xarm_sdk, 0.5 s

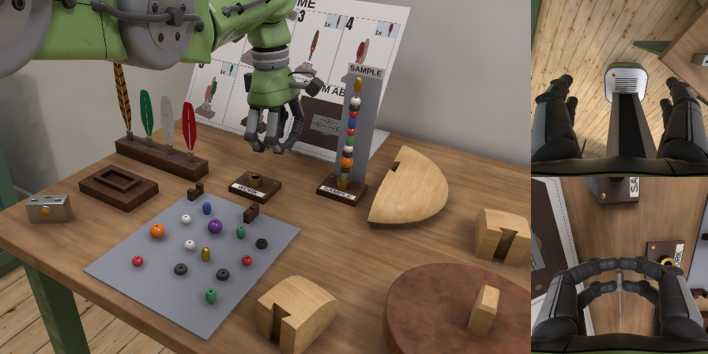R 556 -485 42, -7 -12 -99, -82 58 -1, 0, tips 18 -7 129, 18 4 130, -18 11 130, -18 -12 130. L 381 75 127, 0 0 -100, 0 -100 0, 126, tips 18 74 147, 18 -74 147, -18 -74 147, -18 74 147. Base. Camera -113 -414 405, 85 -6 -53, -5 -100 3
right.set_servo_cartesian([556.4, -484.9, 42.2, -179.3, -7.7, -125.3])
right.set_gripper_position(0)
right.move_thumb(18.4, -7.2, 129.4)
right.move_index(18.4, 4.5, 129.6)
right.move_middle(-18.4, 11.3, 130.2)
right.move_ring(-18.4, -11.6, 129.9)
left.set_servo_cartesian([381.1, 75.3, 127.1, -179.9, 0.1, 0.0])
left.set_gripper_position(850)
left.move_thumb(18.4, 74.0, 146.6)
left.move_index(18.4, -74.1, 146.5)
left.move_middle(-18.4, -74.1, 146.5)
left.move_ring(-18.4, 74.1, 146.5)
base.move(0.0, 0.0, 0.0)

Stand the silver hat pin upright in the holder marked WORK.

right.set_servo_cartesian([516.9, -470.1, 48.6, -179.8, -7.1, -146.3])
right.move_thumb(18.4, -4.0, 127.3)
right.move_index(18.4, -0.7, 126.4)
right.move_middle(-18.4, 5.0, 126.9)
right.move_ring(-18.4, -5.3, 126.6)
left.set_servo_cartesian([381.2, 75.0, 127.1, -179.9, 0.2, 0.0])
